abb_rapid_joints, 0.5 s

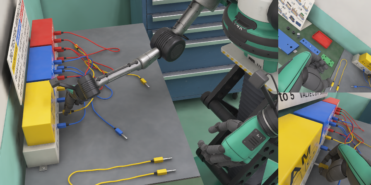R joints 45 -1 -18 55 -33 -94 127, 621 -255 47, 39 -12 -91, -29 -96 0, 2, tips 15 36 124, 16 59 125, 7 45 63, -10 43 56, -22 42 51. L joints 53 112 -52 127 119 -35 63, 421 304 318, 14 -81 -57, -81 -42 40, 25, tips 15 -26 124, 21 -67 126, 4 -67 125, -12 -68 122, -27 -69 109. Torso joints 271. Base. Camera 805 795 939, -32 -71 -62, -90 43 -3
T_ROB_R: MoveAbsJ [44.6,-1.1,-17.6,54.7,-33.3,-94.3,127.2], vmax, fine, tool0;
T_ROB_R: g_MoveTo 1.5;
T_ROB_R: Set_thumb [15.5,35.7,123.9];
T_ROB_R: Set_index [16.3,59.2,125.3];
T_ROB_R: Set_middle [6.9,45.3,62.8];
T_ROB_R: Set_ring [-10.0,43.0,55.7];
T_ROB_R: Set_little [-21.7,41.6,50.8];
T_ROB_L: MoveAbsJ [53.0,112.2,-52.1,126.7,118.7,-35.4,63.3], vmax, fine, tool0;
T_ROB_L: g_MoveTo 25.3;
T_ROB_L: Set_thumb [15.3,-26.4,124.3];
T_ROB_L: Set_index [21.0,-66.5,125.6];
T_ROB_L: Set_middle [4.1,-66.9,125.4];
T_ROB_L: Set_ring [-12.4,-67.6,121.6];
T_ROB_L: Set_little [-27.4,-69.4,109.4];
Set_torso [271.4];
Set_base [0.0,0.0,0.0];

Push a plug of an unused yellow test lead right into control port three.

T_ROB_R: MoveAbsJ [46.6,-1.4,-17.3,51.3,-33.1,-92.7,127.8], vmax, fine, tool0;
T_ROB_R: g_MoveTo 0.0;
T_ROB_R: Set_thumb [19.4,50.7,118.9];
T_ROB_R: Set_index [18.2,43.8,119.8];
T_ROB_R: Set_middle [6.9,45.4,62.8];
T_ROB_R: Set_ring [-10.1,43.3,55.5];
T_ROB_R: Set_little [-21.0,40.8,51.4];
T_ROB_L: MoveAbsJ [52.9,112.0,-52.0,126.6,118.5,-35.5,63.4], vmax, fine, tool0;
T_ROB_L: g_MoveTo 25.6;
T_ROB_L: Set_middle [4.1,-67.3,125.4];
T_ROB_L: Set_ring [-12.4,-67.5,121.7];
T_ROB_L: Set_little [-27.3,-69.8,109.4];
Set_base [0.1,-0.1,0.0];
